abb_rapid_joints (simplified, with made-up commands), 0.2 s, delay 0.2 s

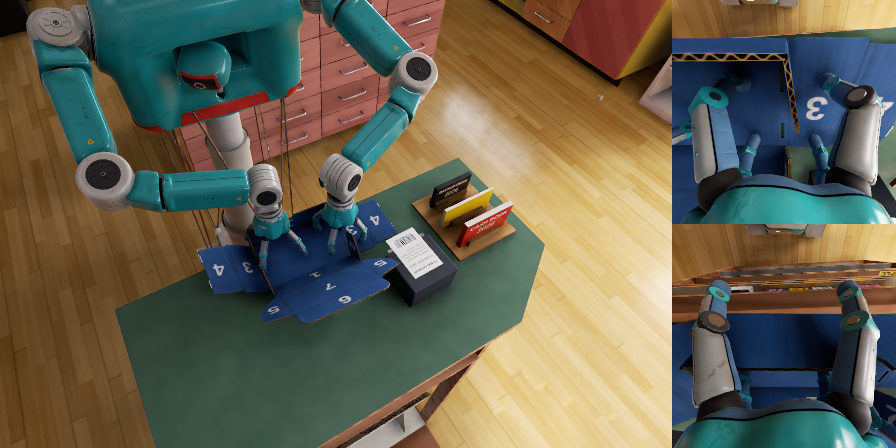R joints 66 15 -78 81 66 -80 33, 407 -3 10, 2 0 -100, 69 73 2, 126, tips 0 -73 123, 73 0 123, 0 75 122, -74 0 122. L joints 60 37 -74 91 69 -79 22, 446 151 15, 1 -1 -100, -72 69 -1, 94, tips 0 54 123, 52 0 123, 0 -53 123, -55 0 123. Torso joints 561. Base. Camera 1003 -132 918, -53 26 -81, 43 90 1
T_ROB_R: MoveAbsJ [65.7,15.1,-78.3,81.4,65.7,-80.5,32.7], v10, fine, tool0;
T_ROB_R: g_MoveTo 126.1;
T_ROB_R: Set_thumb [0.0,-72.8,123.0];
T_ROB_R: Set_index [72.9,0.0,122.8];
T_ROB_R: Set_middle [0.0,75.2,121.7];
T_ROB_R: Set_ring [-74.2,0.0,122.1];
T_ROB_L: MoveAbsJ [60.3,36.6,-74.1,90.6,68.8,-78.7,21.7], v10, fine, tool0;
T_ROB_L: g_MoveTo 93.6;
T_ROB_L: Set_thumb [0.0,53.6,123.2];
T_ROB_L: Set_index [52.3,0.0,123.4];
T_ROB_L: Set_middle [0.0,-53.4,123.3];
T_ROB_L: Set_ring [-55.1,0.0,123.4];
Set_torso [561.0];
Set_base [0.0,0.0,0.0];

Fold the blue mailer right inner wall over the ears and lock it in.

T_ROB_R: MoveAbsJ [63.8,23.7,-79.4,89.0,67.0,-79.3,31.4], v200, fine, tool0;
T_ROB_R: g_MoveTo 120.0;
T_ROB_R: Set_thumb [0.0,-72.7,123.5];
T_ROB_R: Set_index [72.7,0.0,122.7];
T_ROB_R: Set_middle [0.0,72.2,123.7];
T_ROB_R: Set_ring [-71.6,0.0,123.4];
T_ROB_L: MoveAbsJ [61.5,29.5,-75.0,87.8,66.8,-80.4,27.3], v150, fine, tool0;
T_ROB_L: Set_thumb [0.0,54.2,122.8];
T_ROB_L: Set_index [54.2,0.0,124.3];
T_ROB_L: Set_middle [0.0,-53.6,123.0];
T_ROB_L: Set_ring [-50.0,0.0,123.5];
Set_torso [558.8];
Set_base [-0.1,0.0,0.0];
